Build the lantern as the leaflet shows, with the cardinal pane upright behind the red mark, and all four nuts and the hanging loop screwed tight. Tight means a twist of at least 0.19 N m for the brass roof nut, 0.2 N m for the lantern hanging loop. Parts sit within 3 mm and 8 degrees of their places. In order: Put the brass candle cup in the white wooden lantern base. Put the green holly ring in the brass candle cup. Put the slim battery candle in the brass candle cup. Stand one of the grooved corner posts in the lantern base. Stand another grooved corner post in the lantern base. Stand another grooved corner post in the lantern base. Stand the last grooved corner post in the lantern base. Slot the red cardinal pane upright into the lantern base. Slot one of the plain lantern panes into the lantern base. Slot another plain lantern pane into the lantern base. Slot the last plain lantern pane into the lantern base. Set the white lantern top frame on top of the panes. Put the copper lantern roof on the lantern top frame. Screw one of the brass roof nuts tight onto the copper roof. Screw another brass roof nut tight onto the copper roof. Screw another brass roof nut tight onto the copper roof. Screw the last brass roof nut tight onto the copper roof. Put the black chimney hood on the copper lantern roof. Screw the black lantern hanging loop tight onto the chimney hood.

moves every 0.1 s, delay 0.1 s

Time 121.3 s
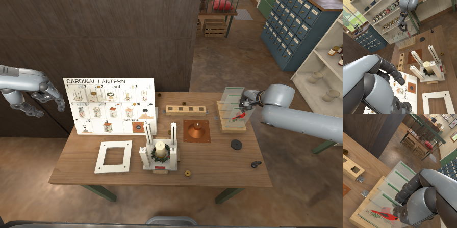C553 R582639364501600501502499600000t516540622i524553624m506553623r487542557e621556265 L417582317500600501413500452020t517479623i526428624m506457575r487460567e375539224 E501553

R468473483501499500500
R458474478
R454475475501499500500e500493501
R453475475501499500500
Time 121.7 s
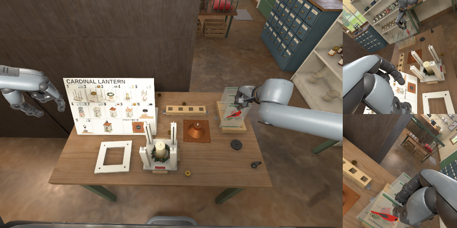C553 R567628356501600502501498600000t516540622i524553624m506553623r487542557e622553264 L417582317500600501413500452020t517479623i526428624m506457575r487460567e375539224 E501553

R453476475501499500500
R453476476501499500500
R453475476501499500500
R455476476501499500500
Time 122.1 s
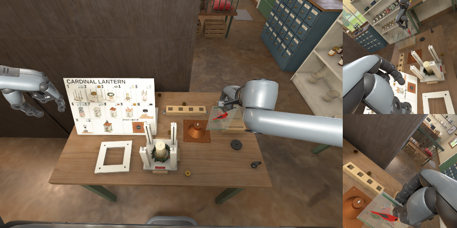C553 R547618346501600505500495600000t516540622i524553624m506553623r487542557e620555269 L417582317500600501413500452020t517479623i526428624m506457575r487460567e375539224 E501553

R463481479501499500500e490506519
R471485484e490504518
R474488486500499500500e488517516
R472487485500498500500e480557510
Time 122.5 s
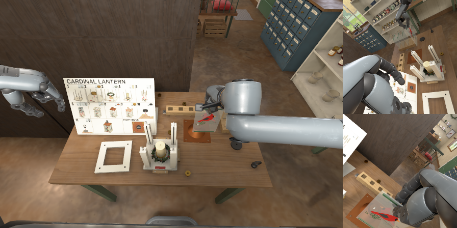C553 R531609338501600506499494600000t516540622i524553624m506553623r487542557e615560277 L417582317500600501413500452020t517479623i526428624m506457575r487460567e375539224 E501553

R466483483501499500500e464586509
R462479479e450576515
R456476477502500500500e446545525
R453476476
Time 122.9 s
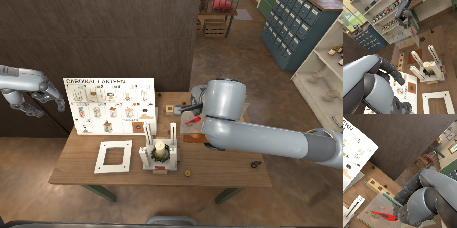C553 R516602330500600507498493600000t516540622i524553624m506553623r487542557e596588284 L417582317500600501413500452020t517479623i526428624m506457575r487460567e375539224 E501553

R454476477502499500500
R457478478e462471542
R459484478501499500500e471446545
R462492479501499500500e470445537
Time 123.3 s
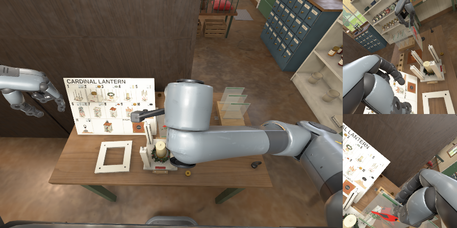C553 R494592319500599511497489599000t516540622i524553624m506553623r487542557e579578301 L417582317500600501413500452020t517479623i526428624m506457575r487460567e375539224 E501553

R472503485500499500500e477467521
R486512492e490489507
R496512497e499501500
hold
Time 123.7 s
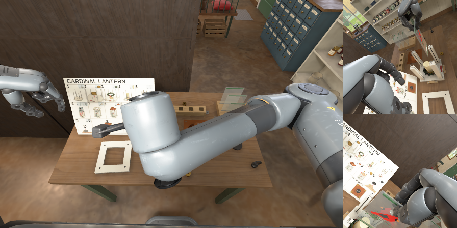C553 R486594315501599511496489599000t516540622i524553624m506553623r487542557e573570307 L417582317500600501413500452020t517479623i526428624m506457575r487460567e376539224 E501553

R502501500
hold
hold
R499503500499501500500
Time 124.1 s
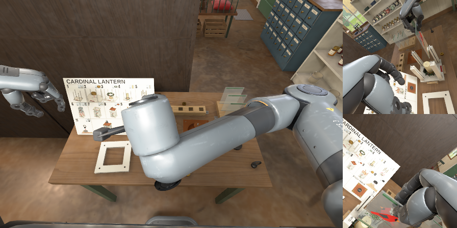C553 R486595315500599511496489599000t516540622i524553624m506553623r487542557e572570307 L417582317500600501413500452020t517479623i526428624m506457575r487460567e375539224 E501553

R500508501498504501500
R501512501
R501513501499502500500
R501510500
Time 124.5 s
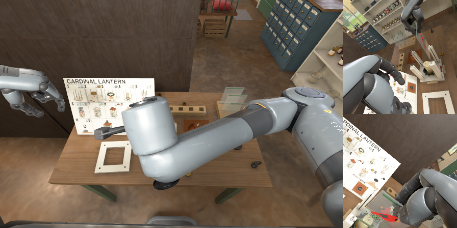C553 R486599315500600509500491600000t516540622i524553624m506553623r487542557e573573306 L417582317500600501413500452020t517479623i526428624m506457575r487460567e375539224 E501553

R500506499
R500503500t507534481i498479489r500501499
R500503500
hold
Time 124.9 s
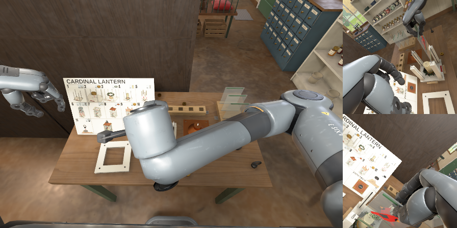C553 R486602315500600508500492600000t517540622i524553624m506553623r486543557e573574306 L417582317500600501413500452020t517479623i526428624m506457575r487460567e375539224 E501553

hold
R500500500
hold
R500500499
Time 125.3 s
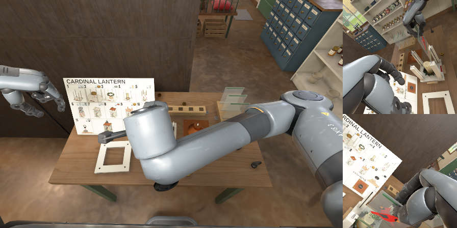C553 R486602315500600508500492600000t517540622i524553624m506552623r486543556e573574305 L417582317500600501413500452020t517479623i526428624m506457575r487460567e375539224 E501553

R501501499
R501503499
R501504499
R500505499
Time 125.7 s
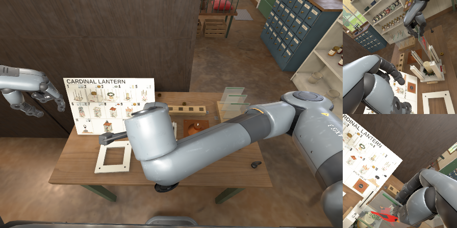C553 R486604315500600508500492600000t517540622i524553624m506552623r486543556e573574305 L417582317500600501413500452020t517479623i526428624m506457575r487460567e375539224 E501553

R500505500
R500504500
R500504500
R500504500
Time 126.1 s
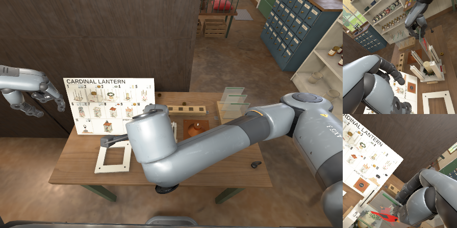C553 R486606315500600508500492600000t517540622i524553624m506552623r486543556e574575305 L417582317500600501413500452020t517479623i526428624m506457575r487460567e375539224 E501553

hold
hold
R501500500
hold
R500501500
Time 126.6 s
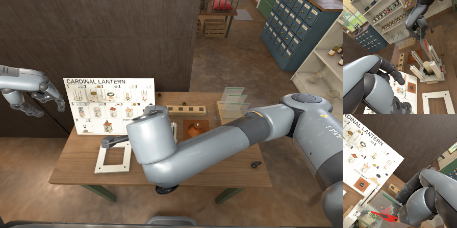C553 R487607315500600508500492600000t517540622i524553624m506552623r486543556e574575305 L417582317500600501413500452020t517479623i526428624m506457575r487460567e375539224 E501553

R500511500
R500524500
R500536499e504508495
R500543499e504509495
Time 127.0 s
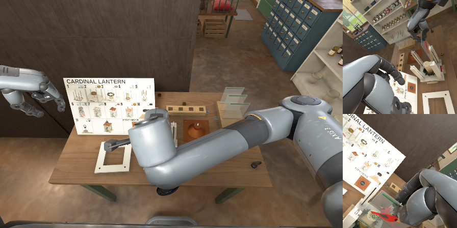C553 R486616315500600508500492600000t517540622i524553624m506552623r486543556e575578303 L417582317500600501413500452020t517479623i526428624m506457575r487460567e375539224 E501553

R501546500e503512493
R501546500e502513493
R500542500
R500538499
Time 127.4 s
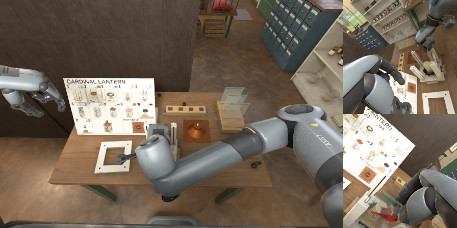C553 R487634315501600508500492600000t517540622i524553624m506552623r486543556e575583300 L417582317500600501413500452020t517479623i526428624m506457575r487460567e375539224 E501553

R500528499
R500518499
R500508500
R501503500
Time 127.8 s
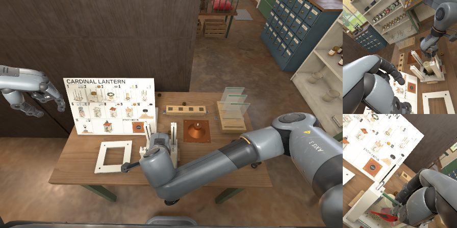C553 R487645315500600508500492600000t517540622i524553624m506552623r486543556e575587298 L417582317500600501413500452020t517479623i526428624m506457575r487460567e375539224 E501553

hold
hold
Rt505527487i499483492m500488493
R500498500t501509497i500494498m500496498
Rt500499500i500501500m500501500
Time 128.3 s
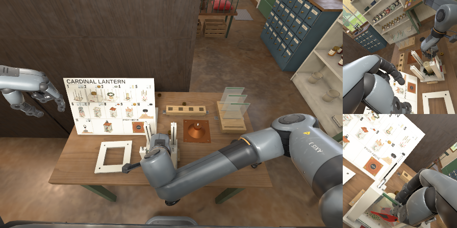C553 R487645315500600508500492600000t517539623i524553624m506553624r486543556e575587298 L417582317500600501413500452020t517479623i526428624m506457575r487460567e375539224 E501553

Rt500499500i500501500m500501500
R500499500t500499500i500502500m500502500
R500498500t500499500i500502500m500502500
R500494500t500495500i501507500m500506500r500499502
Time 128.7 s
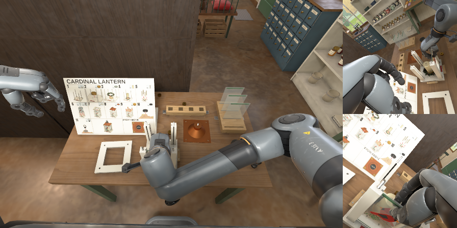C553 R487645315500600508500492600002t517537623i524556625m506555624r486543556e575587298 L417582317500600501413500452020t517479623i526428624m506457575r487460567e375539224 E501553

R500491499t500493500i501507500m500507500r500499505e500495503
R500488499t500495500r500499505e500493504
R500487500r500499505
R500491500r500499505
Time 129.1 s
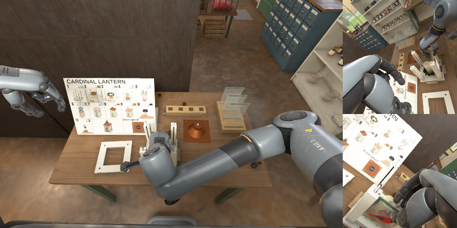C553 R487640315500600509500491600015t517531623i525563625m506562624r487541562e575584300 L417583317500600501413500452020t517479623i526428624m506457575r487460567e375539224 E501553

Rr500499505
R500499500t500500501
Rm500500501
R501498500t500496501i500504500m500504501
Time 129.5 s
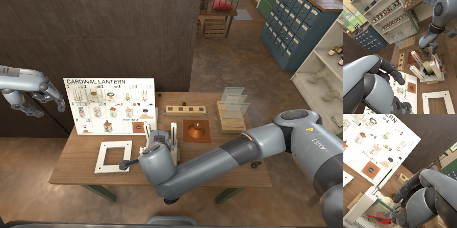C553 R487639315500600508500492600015t517531624i525563625m506562625r487541566e575584300 L417583317500600501413500452020t517479623i526428624m506457575r487460567e375539224 E501553

R503489501t500496500m500505500
R508479505m500504500
R521476514499500500500i500502500
R535478523e538474495
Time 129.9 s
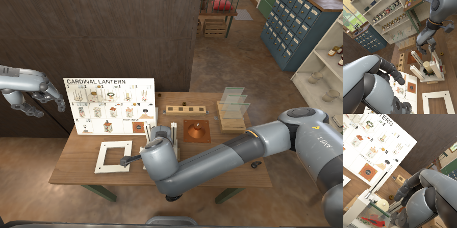C553 R491632318500600508500492600023t517527624i525567625m506567625r487541566e581581300 L417583317500600501413500452020t517479623i526428624m506457575r487460567e375539224 E501553

R544483529499500500500
R549488531499500500500
R550491532499500500500
R549492532499500500500e539469475
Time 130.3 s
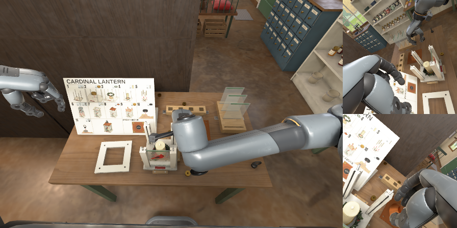C553 R514625333500600506500494600023t517527624i525567625m506567625r487541566e601568292 L417582317500600501413500452020t517479623i526428624m506457575r487460567e375539224 E501553

R549493532499501500500
R549494532499501500500
R550499532498500500500
R550502532
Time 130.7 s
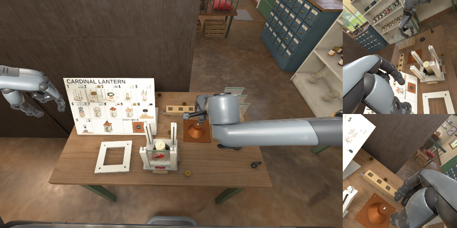C553 R536624346500600504500496600023t517527624i525567625m506567625r487541566e614557280 L417582317500600501413500452020t517479623i526428624m506457575r487460567e375539224 E501553

R549506532499501500500
R549511532e509488486
R549513532499500500500
R548514532
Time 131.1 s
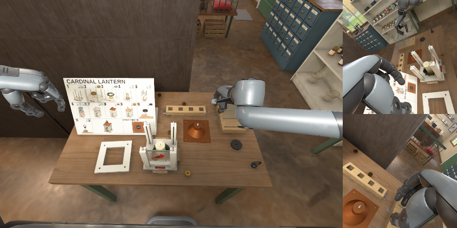C553 R555628358500600502501498600023t517527624i525567625m506567625r487541566e618552274 L417582317500600501413500452020t517479623i526428624m506457575r487460567e375539224 E501553

R548514531499501500500
R547515531
R544515529
R539514525500500499500
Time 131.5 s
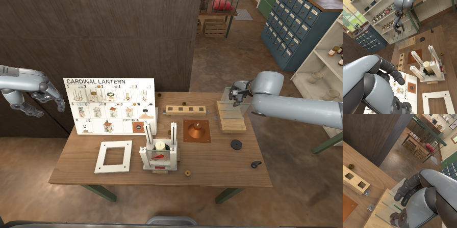C553 R575634371500600501501499600023t517527624i525567625m506567625r487541566e618553274 L417582317500600501413500452020t517479623i526428624m506457575r487460567e375539224 E501553

R528513517e496502507
R516511510500500500500
R507507505
hold
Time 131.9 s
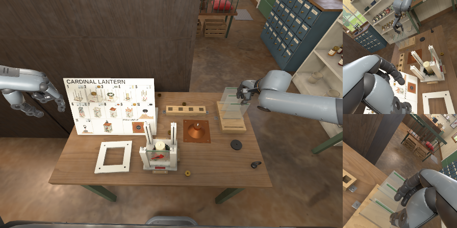C553 R584639377500600500501500600023t517527624i525567625m506567625r487541566e616554276 L417583317500600501413500452020t517479623i526428624m506457575r487460567e375539224 E501553

hold
hold
R500509500500501499500t500506500i499495500m500495500
R500518500
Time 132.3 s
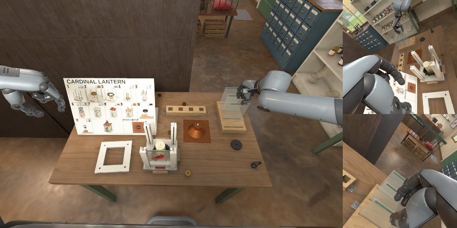C553 R584640377501600500502500600022t517528624i525567625m506566625r487541566e616555277 L417583317500600501413500452020t517479623i526428624m506457575r487460567e375539224 E501553

R500521499i499494500m500495500
R500518500t500505500i499494500m500494500
R500510500t500504500i499494500m500495500
R500503499t500504500i499494500m500494500
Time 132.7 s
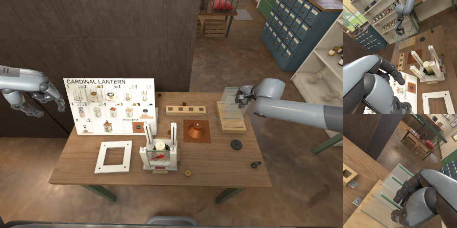C553 R584648376501600500502500600006t517535624i524558625m506558625r487541566e615560278 L417583317500600501413500452020t517479623i526428624m506457575r487460567e375539224 E501553

Rt500505500i499494500m500494500
Rt500505500i499494500m500494500
Rt500505500
Rt501508497i500495498m500496498
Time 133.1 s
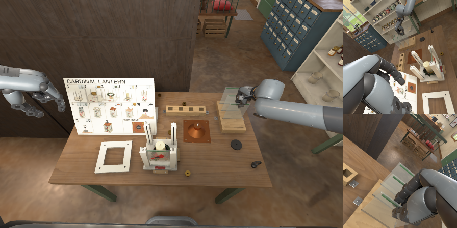C553 R584648376501600500502500600000t516537624i524554626m506554626r487541566e615560278 L417583317500600501413500452020t517479623i526428624m506457575r487460567e375539224 E501553

Rt503523489i499488494m500490493r500500498
Rt506536480i499481490m500483489r500500497
Rt506538478i498480489m500482488
Ri498479490m500482489r500500497
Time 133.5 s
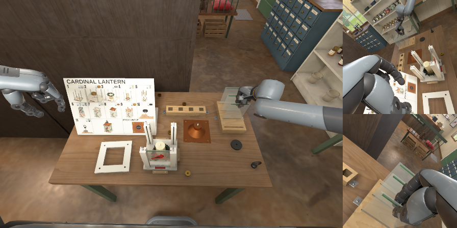C553 R584648376501600500502500600000t516540623i524553625m506553624r487541564e615560278 L417583317500600501413500452020t517479623i526428624m506457575r487460567e375539224 E501553

Rr500500497
hold
R500499500r500500497
R500495500
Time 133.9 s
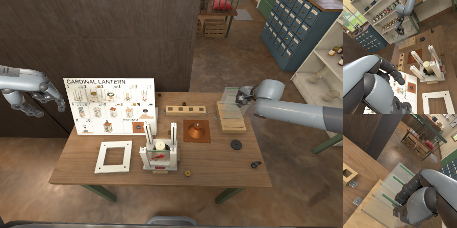C553 R584648376501600500502500600000t516540623i524553625m506553624r487541560e615560278 L417583317500600501413500452020t517479623i526428624m506457575r487460567e375539224 E501553

R500489500
R500482500i498479489r500501497
R498477499
R489473495
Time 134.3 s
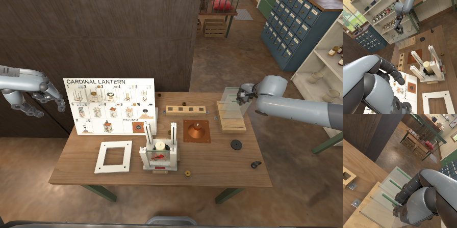C553 R584641376501600501502499600000t516540623i524553625m506553624r487542557e616556276 L417583317500600501413500452020t517479623i526428624m506457575r487460567e375539224 E501553

R477471491
R463471487500499500500
R453471484e499491503
R449471482501499500500e498491507
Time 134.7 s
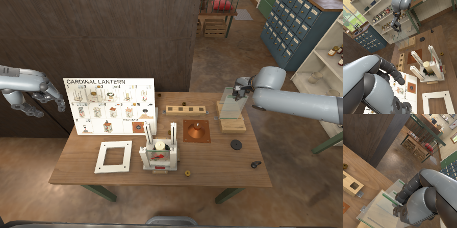C553 R569629372501600501501499600000t516540623i524553625m506553624r487542557e617551276 L417582317500600501413500452020t517479623i526428624m506457575r487460567e375539224 E501553

R448473481e495493509
R448473482501499500500e493497512
R449473482e491497516
R449474482e487498519
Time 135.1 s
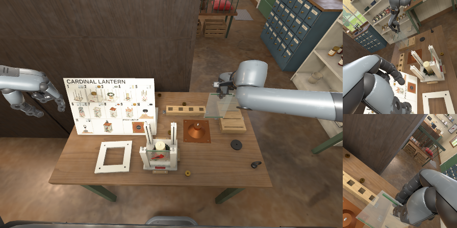C553 R543615363501600503500497600000t516540623i524553625m506553624r487542557e614549281 L417582317500600501413500452020t517479623i526428624m506457575r487460567e375539224 E501553

R448473482501499500500e485497522
R448473482
R448472482
R448472482501499499500
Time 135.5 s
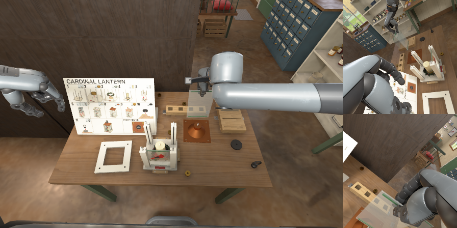C553 R523605356501600504500496600000t516540623i524553625m506553624r487542557e605549291 L417582317500600501413500452020t517479623i526428624m506457575r487460567e375539224 E501553

R448473481t508536479r500501499
R449473481501499500500e465492527 Le500501500
R449474482e463491526
R451481483e460494524
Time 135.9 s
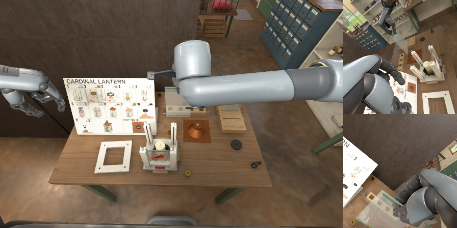C553 R498593348501600506498494600000t516540623i524553625m506553624r486543556e590546303 L417583317500600501413500452020t517479623i526428624m506457575r487460567e375539224 E501553

R456491484501499500500e462498519
R471504489e473502511
R488513495
R498510499
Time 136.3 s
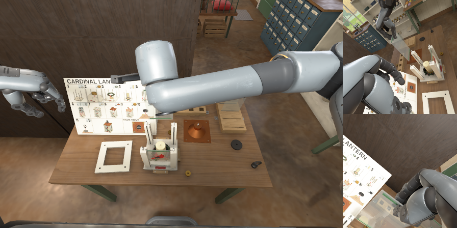C553 R488594344501600507498493600000t516540623i524553625m506553624r486543556e579547308 L417582317500600501413500452020t517479623i526428624m506457575r487460567e376539224 E501553

hold
hold
hold
R499505499501502501500
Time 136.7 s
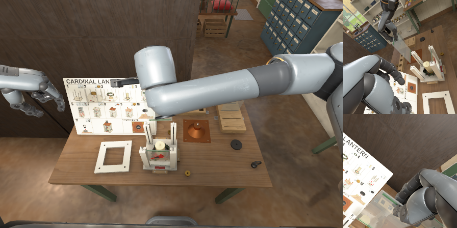C553 R487595344501600507498493600000t516540623i524553625m506553624r486543556e579547308 L417582317500600501413500452020t517479623i526428624m506457575r487460567e375539224 E501553

R499510499502503501500
R500512499502503501500
R501511500
R501509500
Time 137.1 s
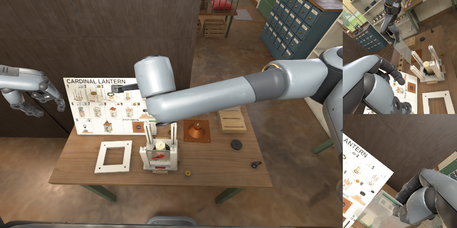C553 R487600344500600509501491600000t516540623i524553625m506553624r486543556e578550308 L417582317500600501413500452020t517479623i526428624m506457575r487460567e375539224 E501553

R501505500
R500504500
R500503500
R500502499
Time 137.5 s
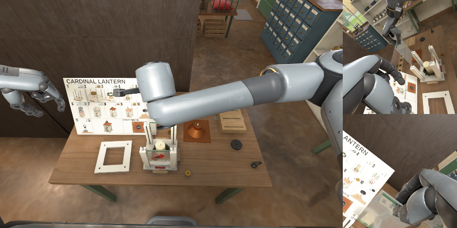C553 R487602344500600509501491600000t516540623i524553625m506553624r486543556e578552309 L417582317500600501413500452020t517479623i526428624m506457575r487460567e375539224 E501553

hold
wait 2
R500500500
R500501500
R500503500
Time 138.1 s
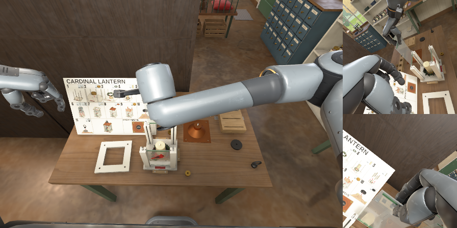C553 R487602344500600509501491600000t516540623i524553625m506553624r486543556e578552308 L417582317500600501413500452020t517479623i526428624m506457575r487460567e375539224 E501553

R501504500
R501505500
R500504500t507535480i498478488
R500504500
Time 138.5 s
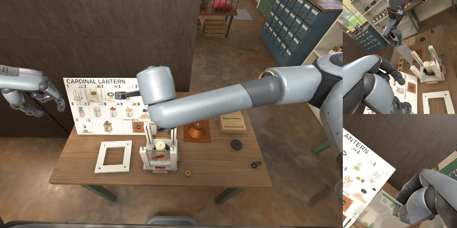C553 R488605344500600509502491600000t516540623i524553625m506553624r486543556e578553308 L417582317500600501413500452020t517479623i526428624m506457575r487460567e375539224 E501553

R500504499
R500503499
hold
hold
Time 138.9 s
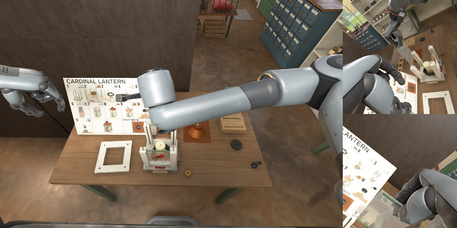C553 R488606344500600509502491600000t516540623i524553625m506553624r486543556e578554308 L417582317500600501413500452020t517479623i526428624m506457575r487460567e375539224 E501553

hold
R500511500e499502500
R500525500e498507500
R500536500
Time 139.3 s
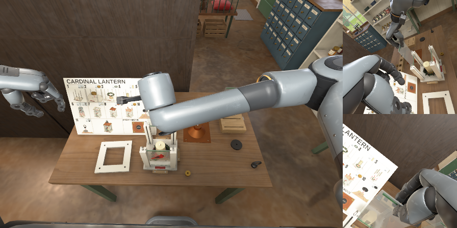C553 R488612344500600509501491600000t516540623i524553625m506553624r486543556e578555309 L417582317500600501413500452020t517479623i526428624m506457575r487460567e375539224 E501553

R500542500
R500546500
R500546499e493520498
R501543499
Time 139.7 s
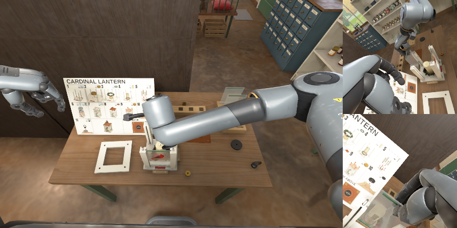C553 R487634344500600509502491600000t516540623i524553625m506553624r486543556e575565307 L417582317500600501413500452020t517479623i526428624m506457575r487460567e375539224 E501553

R501537499501500500500
R500528499
R500518500
R500509500500500500500
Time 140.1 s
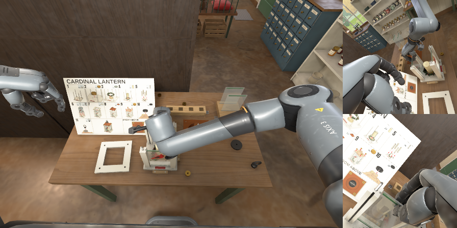C553 R488644344501600509501491600000t516540623i524553625m506553624r486543556e573572306 L417582317500600501413500452020t517479623i526428624m506457575r487460567e375539224 E501553

hold
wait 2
Rt504519492i499488495m500491495
Rt500499500i500499500m500499500
R500498500i500501500m500501500
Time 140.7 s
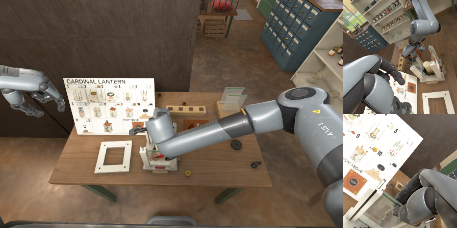C553 R488645344501600509502491600000t517540623i524553625m506553624r486543556e573572306 L417582317500600501413500452020t517479623i526428624m506457575r487460567e375539224 E501553

Rt500499500i500502500m500502500
Rt500499499i500502499m500502499
R500498499t500498499i500503499m500502499
R500495499t500493500i501508500m500507500r500499504
